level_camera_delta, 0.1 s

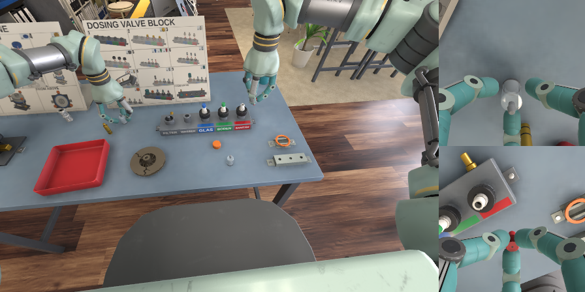R 110 345 454, 0 100 -1, 59 -1 -80, 8, tips 0 -11 146, 10 6 146, -11 6 145. L -360 458 491, 0 100 0, 96 0 -29, 30, tips 0 23 146, 20 -12 147, -20 -12 146. Base. Head -6 52. Camera 488, 0 79 61, 100 0 0

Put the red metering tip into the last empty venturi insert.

R472503534501500500492t500509495i488493492m511494493 L500500500500500500501t500500500i500499500m500500500 B500500500 E501500
